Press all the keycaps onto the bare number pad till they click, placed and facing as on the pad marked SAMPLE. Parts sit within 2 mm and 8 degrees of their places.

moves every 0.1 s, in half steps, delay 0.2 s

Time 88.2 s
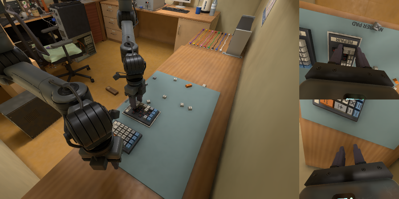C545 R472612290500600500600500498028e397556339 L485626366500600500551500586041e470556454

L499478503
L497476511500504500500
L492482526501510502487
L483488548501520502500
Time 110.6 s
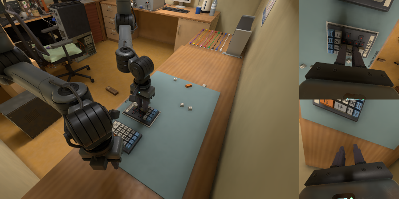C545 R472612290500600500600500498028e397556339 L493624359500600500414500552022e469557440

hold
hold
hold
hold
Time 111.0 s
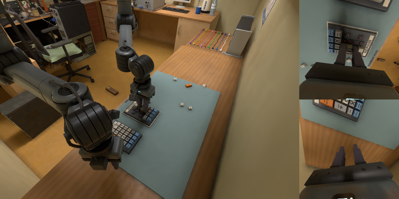C545 R472612290500600500600500498028e397556339 L493623359500600500414500552007e470557441

hold
L500504500
L500508500
L498512501
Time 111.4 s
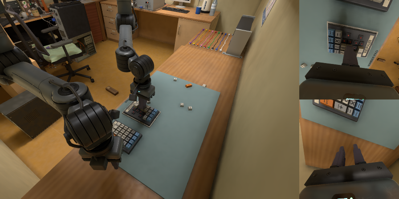C545 R472612290500600500600500498028e397556339 L494623359500600500414500552000e470557440

L500514500
L500520500
L498524501
L498524501
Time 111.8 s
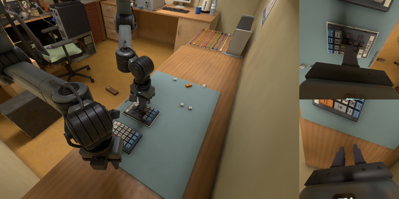C545 R472612290500600500600500498028e397556340 L494624359500600500414500552000e469557440

hold
hold
L498508501
L501494502498502501500
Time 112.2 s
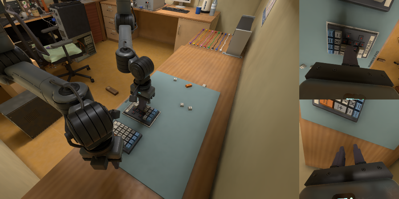C545 R472612290500600500600500498028e397556340 L494624359500600501414500552000e469557440

L506484501498510501500
L514480503500524500528
L532484506500546500500
L546490509500568500500
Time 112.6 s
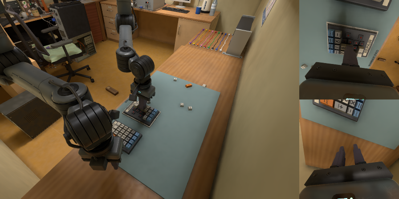C545 R472612290500600500600500498028e396556339 L495622359500600500420500560000e471557441

L555494513498586501500
L562498516498596501500
L565500514500600500500
L567500513500600500500
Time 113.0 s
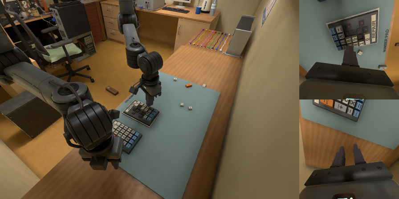C545 R472612290500600500600500498028e397556339 L505620361500600500460500592000e471557443

L567500513500602500500
L563500515500602500500
L563500515500600500500
L565500514500602500500
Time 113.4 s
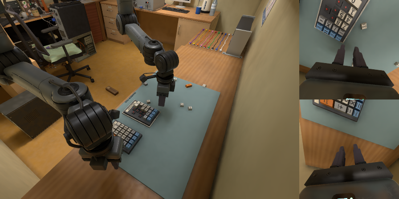C545 R472612290500600500600500498028e397556339 L521620365500600500544500590028e472557441

L565500514500602500500
L565502514500598500500
L558512514500590500500
L548520510500578500500
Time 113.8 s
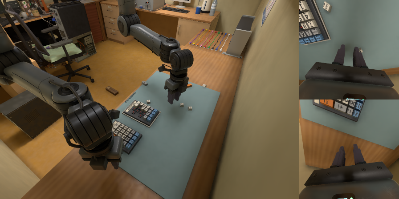C545 R472612290500600500600500498028e397556339 L535620368500600500594500534028e477557436

L534522510500556500500
L522518505500534500500e533496501
L509510504500514500500
hold
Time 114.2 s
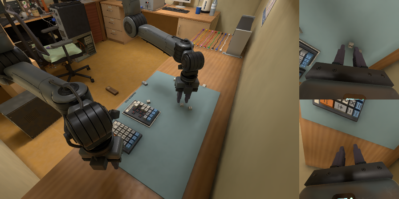C545 R472612290500600500600500498028e397556339 L543624370500600500600500492028e485556434

hold
L499502498500500500500
hold
L500500500
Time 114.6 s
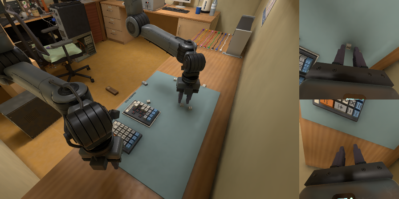C545 R471612290500600500600500498028e397556339 L543625370500600500599500489028e486556434

hold
L497508499
L497518499500502500500
L500524500
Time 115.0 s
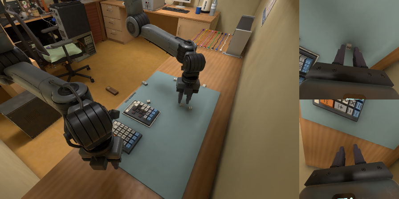C545 R472612290500600500600500498028e397556339 L543626370500600500599500489028e486556435

L500522500
L499516498
L500508500500500500482
L500504500
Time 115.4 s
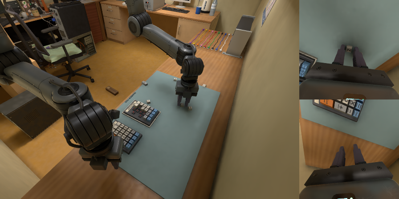C545 R472612290500600500600500498028e397556339 L543631370500600500599500488028e488556436

hold
L500500500
hold
hold
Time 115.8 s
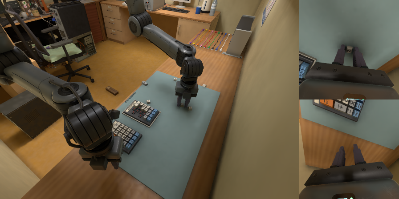C545 R472612290500600500600500498028e397556339 L543631370500600500599500488020e489555436

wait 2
L500498500
L500490500
L498480501500498500500
L492466498500490500500
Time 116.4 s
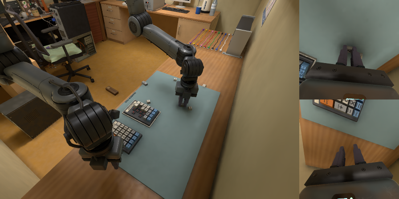C545 R472612290500600500600500498028e397556339 L543630370500600500599500488016e488556436

L483456496500476500500
L466462495500454500500
L451474493500432500500
L440488490500414500500
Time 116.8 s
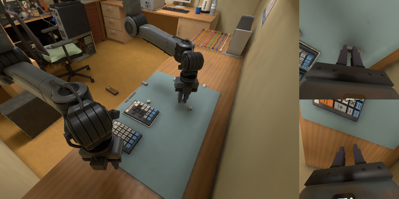C545 R472612289500600500600500498028e397556339 L538621369500600500599500514016e481557435

L434496489500404500500
L431500491500400500500
L430502489500398500500
L430502489500398500500
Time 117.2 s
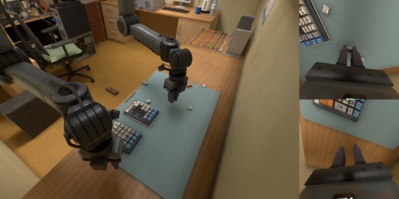C545 R472612290500600500600500498028e397556339 L525620367500600500571500570016e472557440

L432500488500400500500
L430500489500400500500
L430500489500398500500
L432500488500398500500
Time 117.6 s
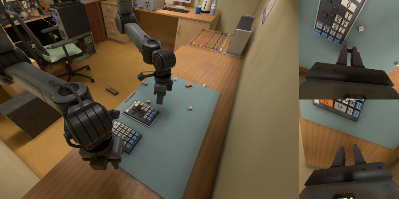C545 R472612290500600500600500498028e397556339 L510620365500600500502500600016e470557445

L433500487500400500500
L440502490500408500500
L448502492500422500500
L464506494500444500500
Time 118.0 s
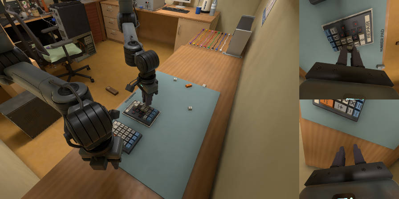C545 R472612290500600500600500498028e397556339 L494620362500600500428500569016e471557446

L479510496500468500500
L490508499500484500500
hold
L500500500
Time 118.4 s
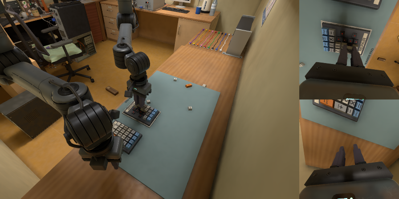C545 R471612290500600500600500498028e397556339 L489622361500600500414500551016e471557445

hold
hold
L502504499
L502510499
L500510500
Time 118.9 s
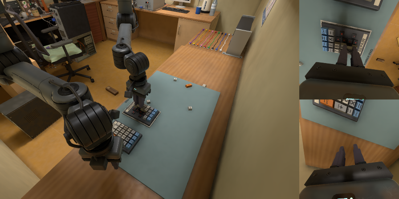C545 R472612290500600500600500498028e397556339 L489622361500600500414500552016e470557444

L500508500
L500504500
L500502500500500500510
L500502500500500500506
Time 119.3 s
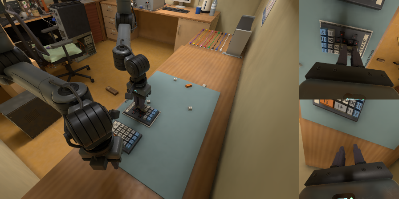C545 R472612290500600500600500498028e397556339 L489624361500600500414500552016e469557444

hold
hold
hold
hold
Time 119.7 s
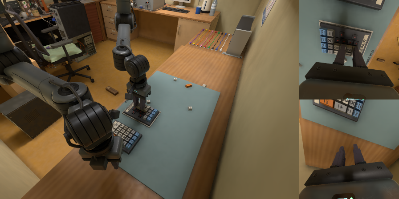C545 R472612290500600500600500498028e397556339 L489624361500600500414500552022e468557444

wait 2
L500496500
L500492500500500500478
L500494500
hold
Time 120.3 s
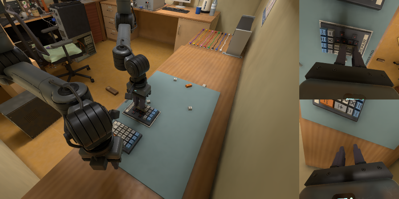C545 R472612290500600500600500498028e397556339 L489623361500600500414500552022e469557444

hold
hold
hold
hold
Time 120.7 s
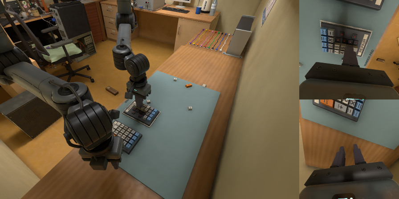C545 R472612290500600500600500498028e397556339 L489623361500600500414500552000e469557444

L500502500
L500506500
L500512500
L500514500
L498520501
L498524501
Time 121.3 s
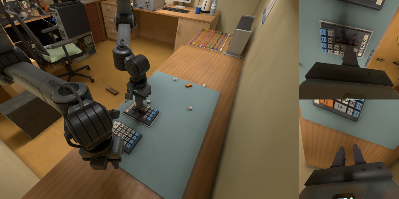C545 R472612290500600500600500498028e397556339 L490624361500600500414500552000e468557444

hold
hold
L498508501
L499494503
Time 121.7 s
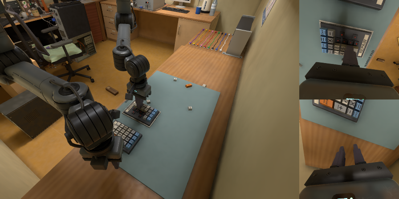C545 R472612290500600500600500498028e397556340 L490624361500600500414500552000e468557443

L506484510498506501500
L519478523498514501528
L539484544500526500500
L556492564500538500500
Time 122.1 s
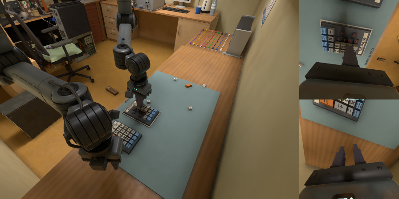C545 R472612289500600500600500498028e396556339 L491621363500600500417500556000e470557447

L568496580500550500500
L576498589500556500500
L581500593500558500500
L583500592500558500500
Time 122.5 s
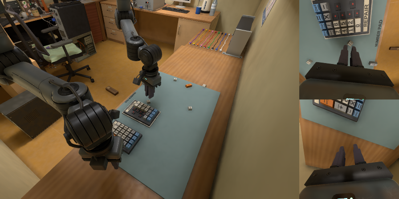C545 R472612290500600500600500498028e397556339 L508620383500600500447500585028e464555457

L583500592500558500500
L583500592502558499500
L582502595501558497500
L581502593501556497500
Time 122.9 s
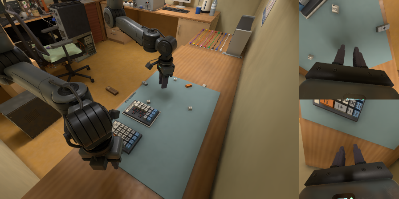C545 R472612290500600500600500498028e397556339 L523620401499600500483500598028e452553455

L571512585500550500500
L563520572500544500500
L545522550502532499500
L528518530502518499500
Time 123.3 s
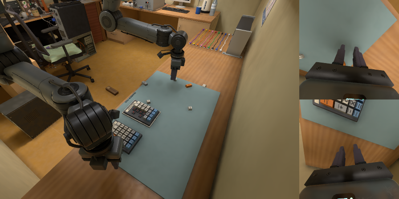C545 R472612290500600500600500498028e397556339 L539623419500600499521501598028e453555445

L514510515502508499500
hold
L500500500500500500500
hold
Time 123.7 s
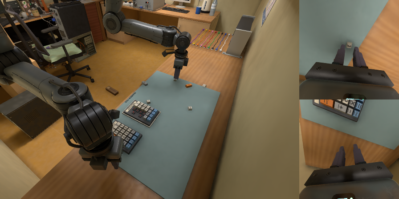C545 R472612290500600500600500498028e397556339 L543625424500600500530500595028e456555445

hold
L502510499
L502520499500502500500
L500524500
